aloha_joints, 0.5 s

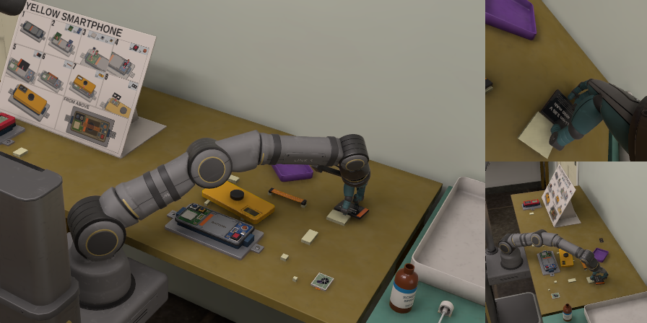R joints 38 56 -16 41 36 65 -53, 527 -377 7, -13 -1 -99, 99 -4 -13, 37, tips 12 5 95, 13 73 96, 5 37 62. Torso joints 385. Base. Camera -823 -794 991, 75 40 -53, 50 -87 6
[0.671, 0.973, -0.286, 0.721, 0.636, 1.127, -0.932, 0.46, 0.012, 0.005, 0.095, 0.013, 0.073, 0.096, 0.005, 0.037, 0.062, 0.385, 0.000, 0.000, 0.000]

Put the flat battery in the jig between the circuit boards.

[0.669, 0.966, -0.286, 0.740, 0.635, 1.118, -0.939, 0.36, 0.013, 0.011, 0.095, 0.013, 0.067, 0.094, 0.006, 0.037, 0.060, 0.385, 0.000, 0.000, 0.000]
